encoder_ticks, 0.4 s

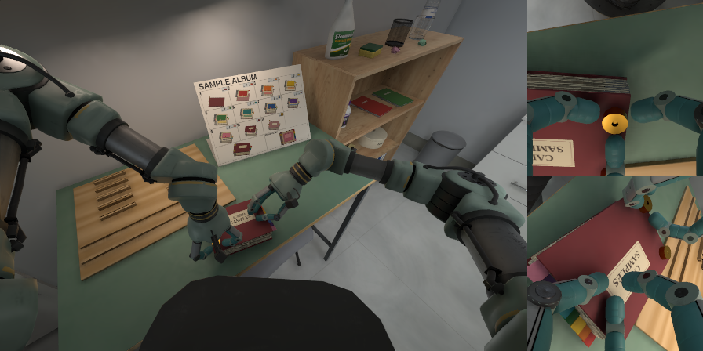R joints 71 28 -85 93 -81 68 156, 427 43 65, -33 70 -64, 64 66 39, 16, tips 0 -15 146, 14 8 147, -14 8 146. L joints 109 29 -128 136 -118 68 -126, 337 139 48, 0 0 -100, -86 51 0, 31, tips 0 23 133, 20 -12 132, -20 -12 132. Torso joints 403. Base. Camera 105 4 558, 68 4 -73, 5 -100 0
2859,2364,1078,3109,1123,2826,3826,16,0,-15,146,14,8,147,-14,8,146,3286,2379,588,3591,705,2825,617,31,0,23,133,20,-12,132,-20,-12,132,403,0,0,2048

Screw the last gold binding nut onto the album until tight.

2855,2364,1075,3107,1119,2823,3824,23,0,-26,150,14,8,147,-15,8,146,3208,2424,689,3589,659,2946,1171,31,0,23,133,20,-12,132,-21,-12,132,403,0,0,2048
